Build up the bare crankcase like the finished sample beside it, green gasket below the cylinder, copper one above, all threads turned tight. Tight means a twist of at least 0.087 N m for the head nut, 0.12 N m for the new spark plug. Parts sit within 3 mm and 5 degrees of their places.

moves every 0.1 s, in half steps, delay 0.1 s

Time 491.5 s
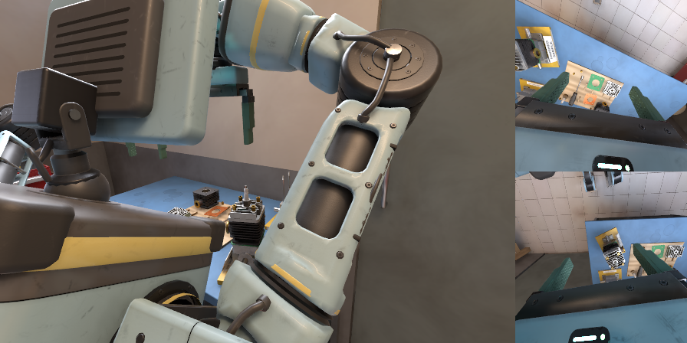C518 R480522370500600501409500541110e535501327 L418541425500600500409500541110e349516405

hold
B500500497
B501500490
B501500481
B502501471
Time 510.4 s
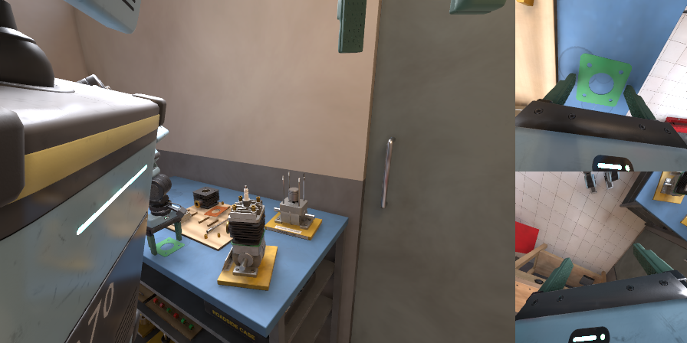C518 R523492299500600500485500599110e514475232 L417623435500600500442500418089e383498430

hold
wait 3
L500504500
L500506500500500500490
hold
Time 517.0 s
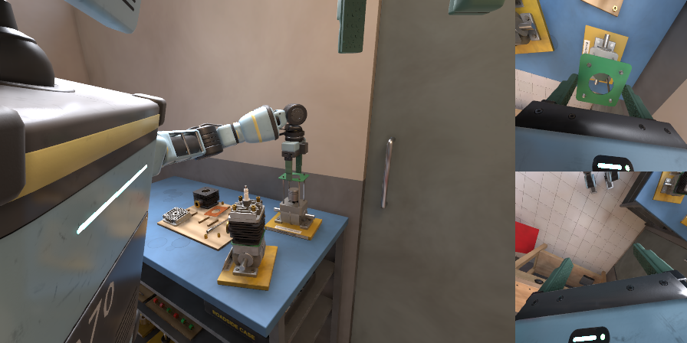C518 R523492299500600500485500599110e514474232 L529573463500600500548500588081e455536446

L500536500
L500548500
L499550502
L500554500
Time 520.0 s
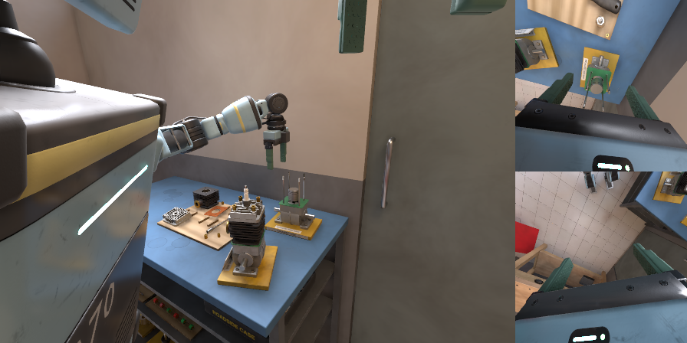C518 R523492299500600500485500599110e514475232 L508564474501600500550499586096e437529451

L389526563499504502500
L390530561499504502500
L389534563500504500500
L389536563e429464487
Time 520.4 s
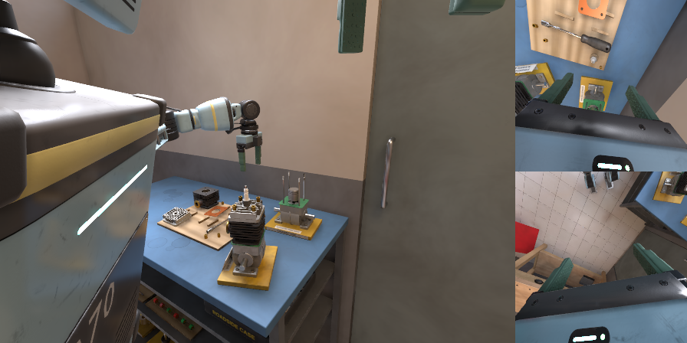C518 R523492299500600500485500599110e514475232 L484571488500600500553500585096e416519449

L392538562500502500500e444474486
L392540562500504500500
L392542562
L393542561500504500500
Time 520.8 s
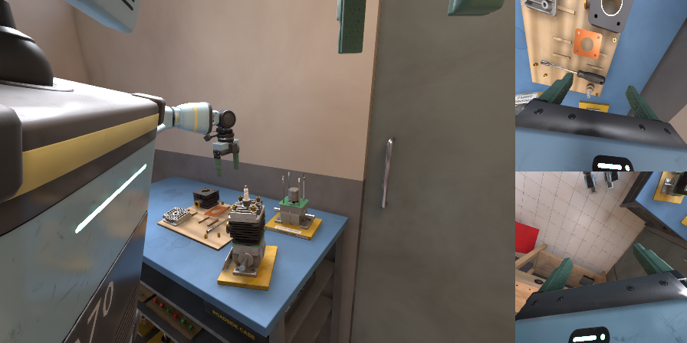C518 R523492299500600500485500599110e514474232 L460580502501600500555500584096e406514446

L396546560
L402550557500504500500
L427556543
L452560527502502501500
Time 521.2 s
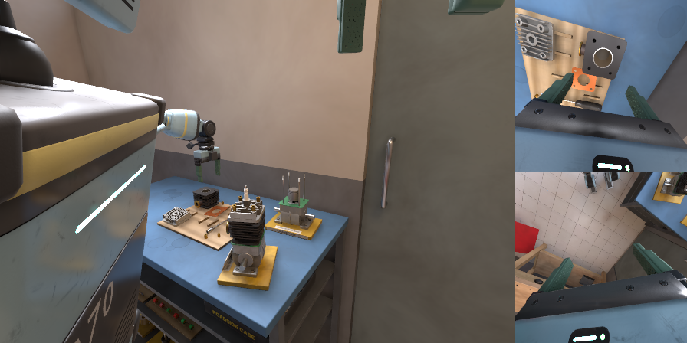C518 R523492299501600500485500599110e514474231 L439591513501600499557500582096e405516446

L479552513
L493538505
L500520500
hold
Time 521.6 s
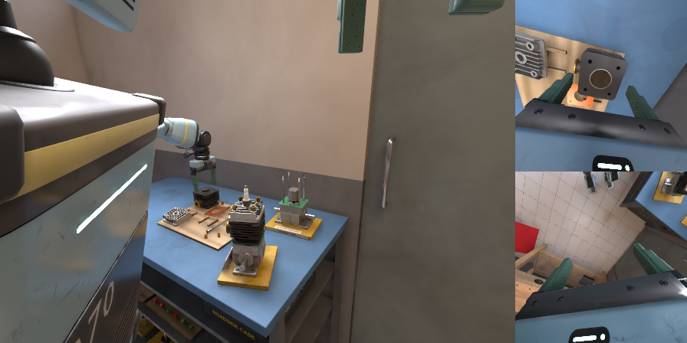C518 R523492299500600500485500599110e514474231 L436600515500600500557500582096e408519447

L500500500
hold
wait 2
L500512500
L497524501
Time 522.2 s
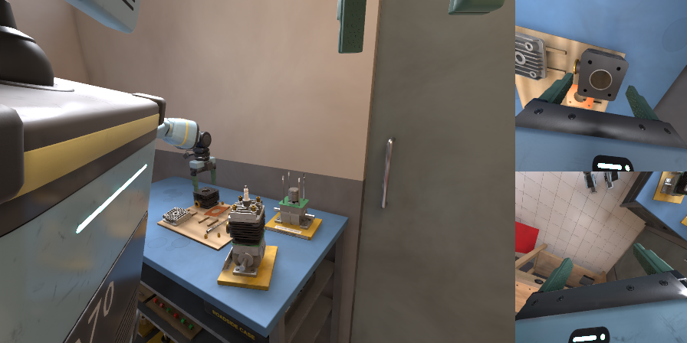C518 R523492299501600500485500599110e514474232 L436601515500600500557500582096e408520448

L497532501
L500532500
L502526501
L500518500
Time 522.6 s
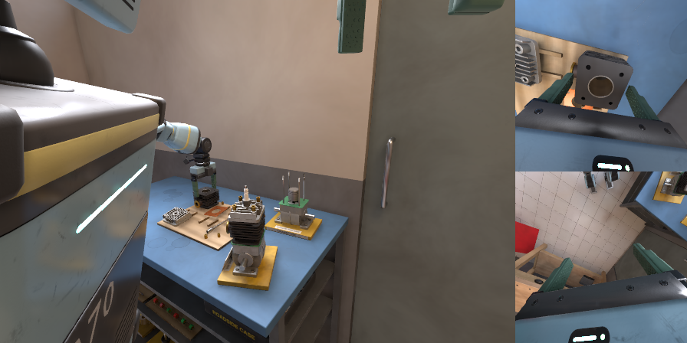C518 R523492299500600500485500599110e514474232 L436607515500600500557500582096e410522448

hold
hold
hold
L500500500500500500478
hold
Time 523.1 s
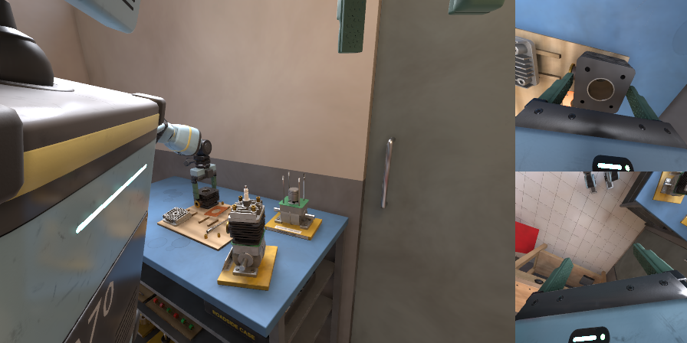C518 R523492299501600500485500599110e514474232 L436608515500600500557500582096e411522448

hold
hold
hold
hold
L500476500
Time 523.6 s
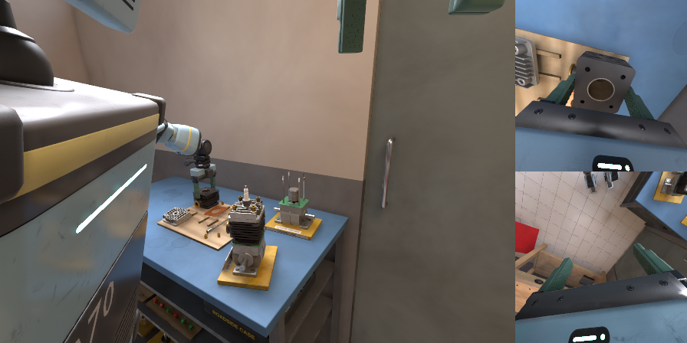C518 R523492299500600500485500599110e514474232 L436608515500600500557500582084e411522448

L502448501
L504408498
L513376489501498498500
L535374476
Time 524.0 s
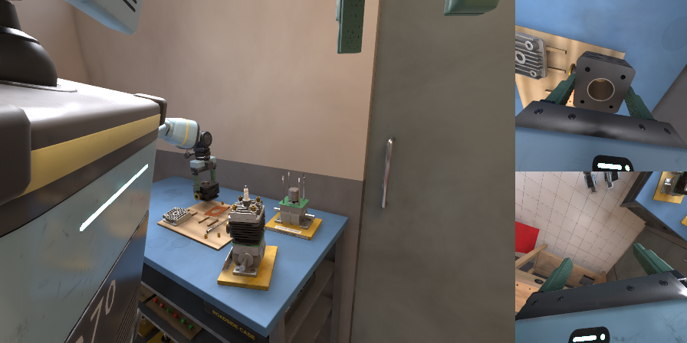C518 R523492299501600500485500599110e514474232 L437592514500600500557500582084e405517446

L560388465501498498500
L579406456
L589418450499496497500
L595430444e514502504
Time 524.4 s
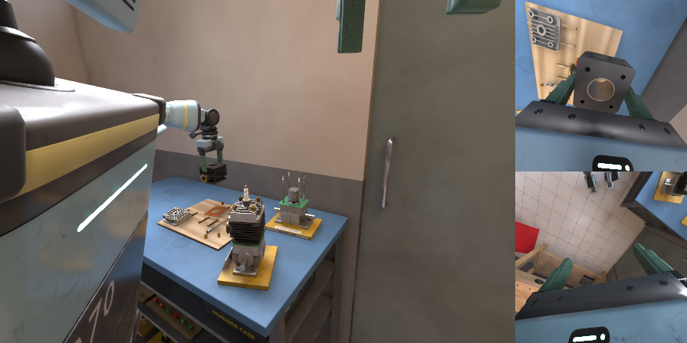C518 R523492299500600500485500599110e514474232 L453572506500600500555500583084e404511445

L599438442500498500500e527512509
L601444441500498500500e539520513
L604448440499496497500e548528516
L605454438
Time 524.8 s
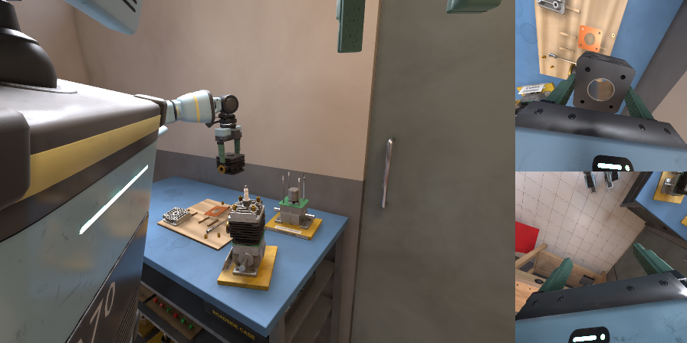C518 R523492299501600500485500599110e514474232 L474561494500600500553500585084e412516448

L605456438501498498500
L605458438500496500500
L603462437
L591468446499498497500e590538497
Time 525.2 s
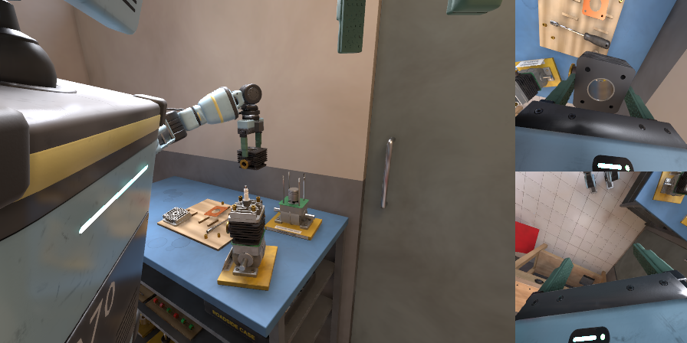C518 R523492299501600500485500599110e514475232 L497554481499600500551500586084e432527451

L574472455499498497500e564506493
L565474459e558490492
L572474456500498500500e563484488
L581474452501498498500e569482485
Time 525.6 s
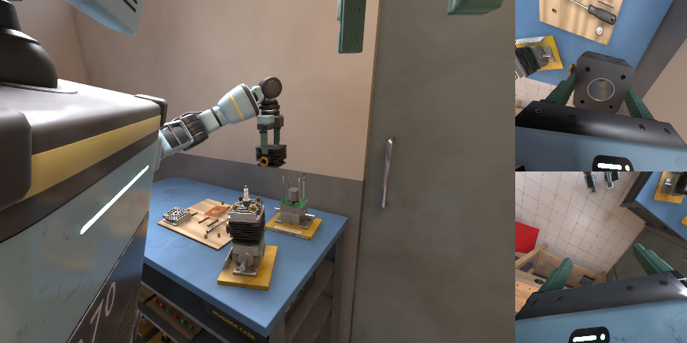C518 R523492299501600500485500599110e514474232 L513550472500600500550500587084e446527449

L578480453501498498500e564488482
L568490458e555492481
L543506474e528492488
L519522488
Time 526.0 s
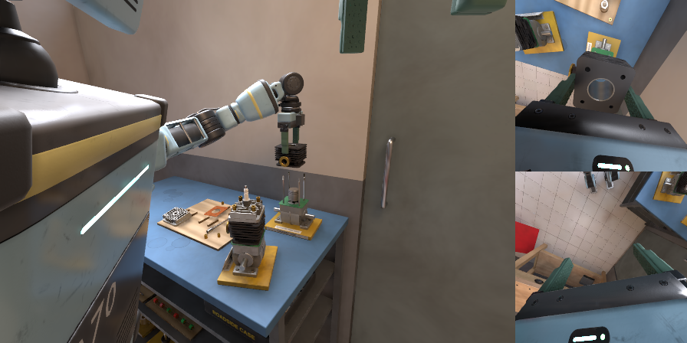C518 R523492299500600500485500599110e514475232 L528550463501600500549500587084e458525446

L502524497
L497516498
L498504499
hold
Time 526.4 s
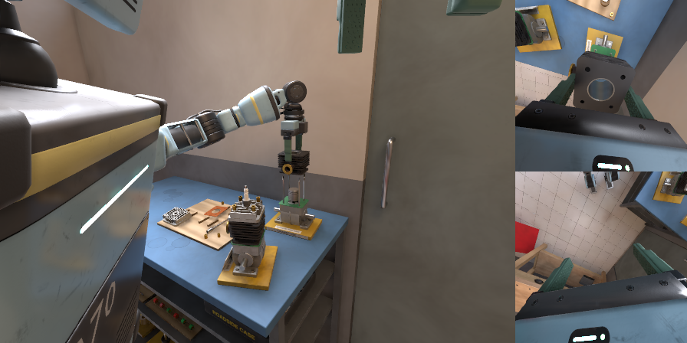C518 R523492299500600500485500599110e514475232 L528556463501600500549500587084e457526447

hold
hold
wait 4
L498490496500498500500
hold
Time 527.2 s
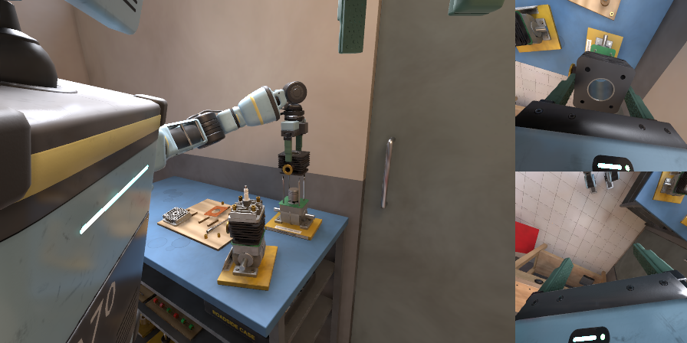C518 R523492299500600500485500599110e514475232 L529556463500600500549500587084e457526447

L498490496
hold
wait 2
L498494499
L498496499500502500500
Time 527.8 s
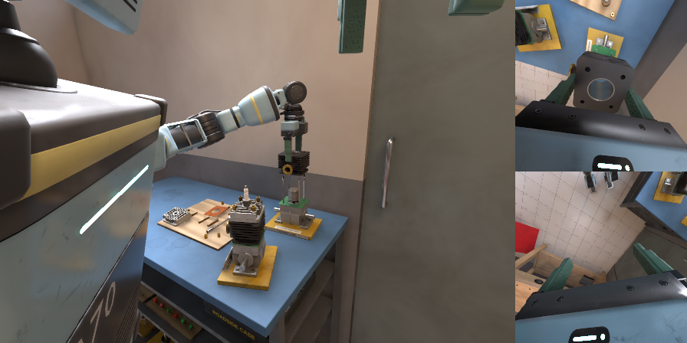C518 R523492299500600500485500599110e514475232 L528556463500600500548500588084e457526447

L501498498
L501500498
L499500497
L499500497
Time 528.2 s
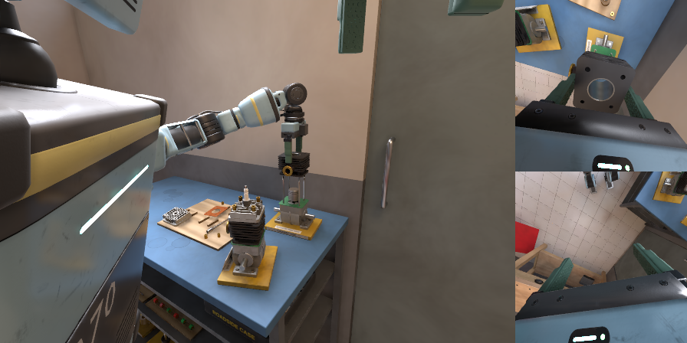C518 R523492299500600500485500599110e514475232 L529557463500600500549500587084e457527447

L499500497
L499500497
L499500497
L498498499
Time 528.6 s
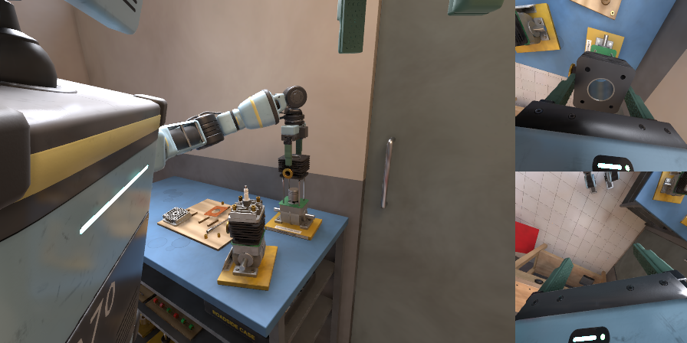C518 R523492299500600500485500599110e514475232 L529560463500600500549500587084e456528447

L498496499
hold
hold
hold
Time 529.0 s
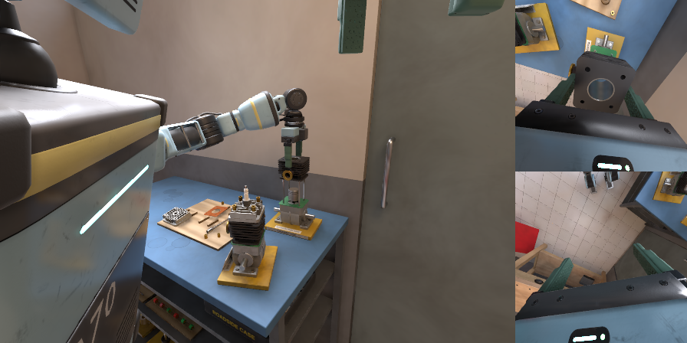C518 R523492299500600500485500599110e514475232 L529561463500600500549500587084e456528447

L499508497
L499526497
L498538499
L498540499
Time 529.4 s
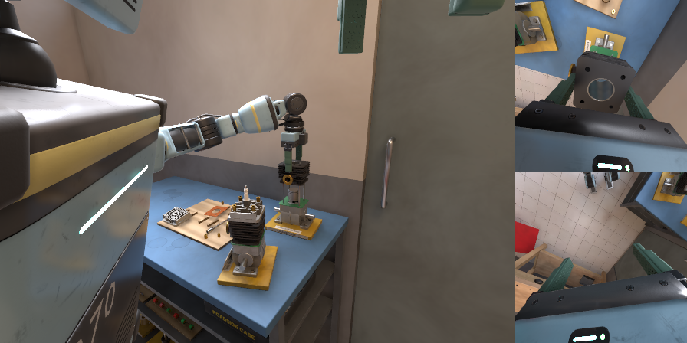C518 R523492299500600500485500599110e514475232 L529567463500600500549500587084e455530447

L498544499
L499542497
L499536497
L498532499
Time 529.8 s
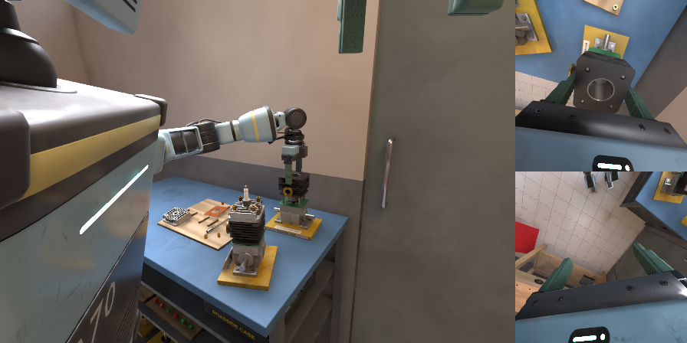C518 R523492299500600500485500599110e514475232 L529578463500600500549500587084e453533447

L498524499
L499516497
L499508497
L499502497
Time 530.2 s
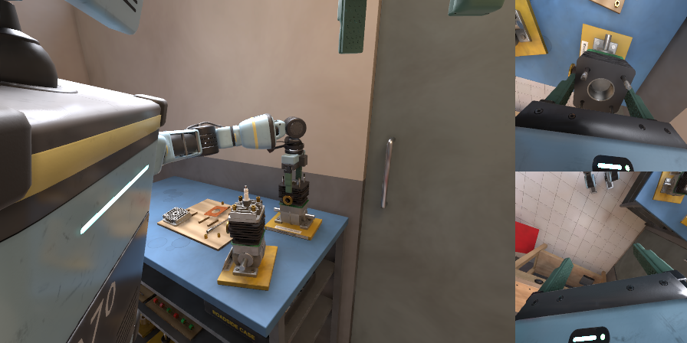C518 R523492299500600500485500599110e514475232 L529585463500600500549500587084e453535447

L498496499
hold
hold
L499502497501500503512
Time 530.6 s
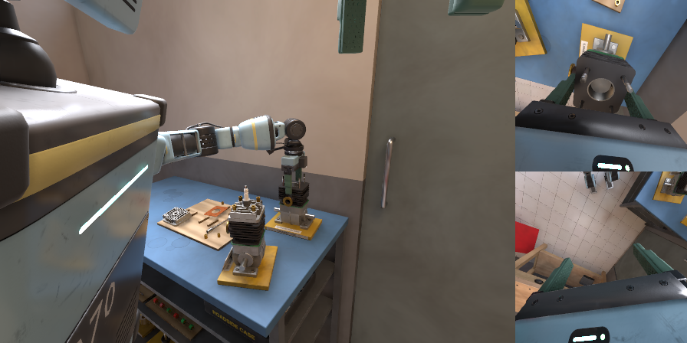C518 R523492299500600500485500599110e514475232 L529585463501600500549500587084e452535447

hold
hold
hold
L499500502
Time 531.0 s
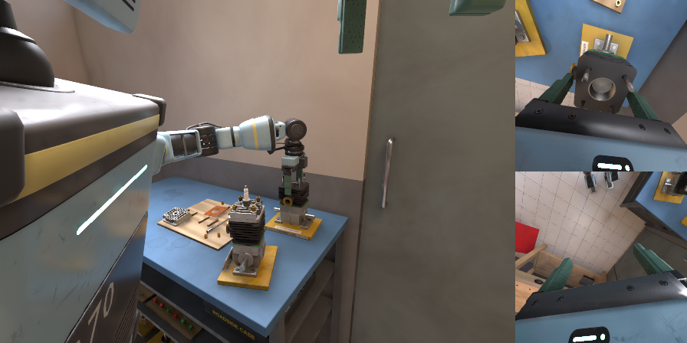C518 R523492299500600500485500599110e514475232 L529585463500600500549500587096e453535447

hold
hold
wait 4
L502500501
hold
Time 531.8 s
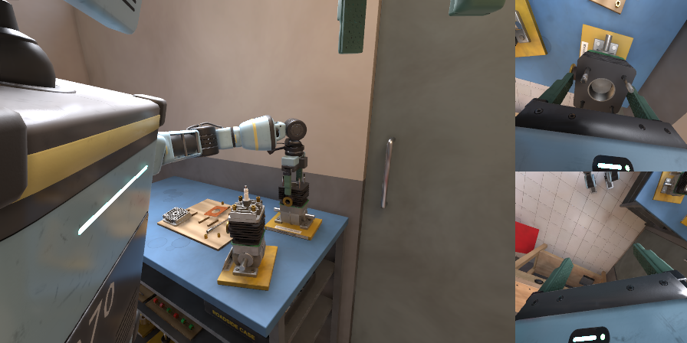C518 R523492299500600500485500599110e514475232 L528585463500600500549500587096e453535447

hold
hold
L499476502
L497448501e499478502
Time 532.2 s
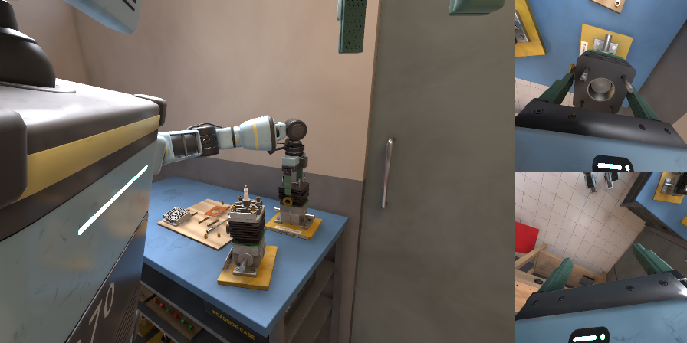C518 R523492299500600500485500599110e514475232 L529585463499600500549500587096e453535447

L495420501501498498500
L485408505501492498488
L450432519499472497500
L414466533499452497500
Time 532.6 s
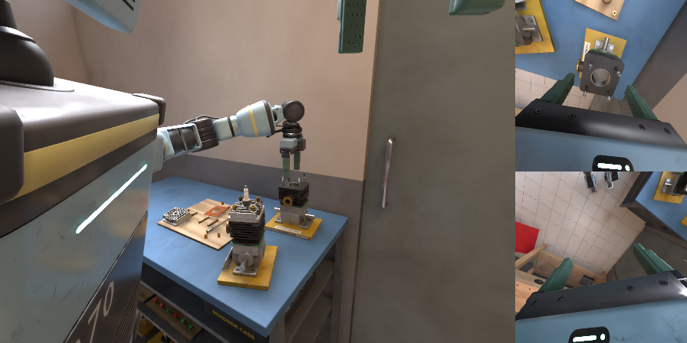C518 R523492299500600500485500599110e514474232 L524567465501600500540499592084e449529449

L394502543500442496500
L393524542499442495500
L394540540497444494500
L399546539499444495500
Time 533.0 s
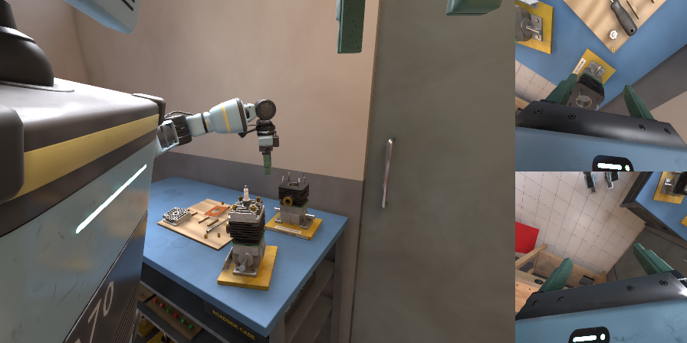C518 R523492299500600500485500599110e514475232 L500571474505600501498499600084e424525451

L401548540498444496500e404474486
L401552540496446495500e416476481
L402554538497446494500e422474478
L400556537496446495500e434478478
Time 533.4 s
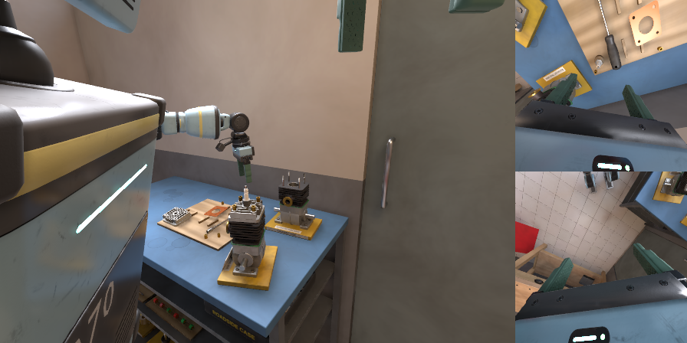C518 R523493299500600500485500599110e514475232 L478583482508600501457502590084e405519447

L404552539497446494500
L405560537496448495500
L410562536494452494500
L417562531496456495500
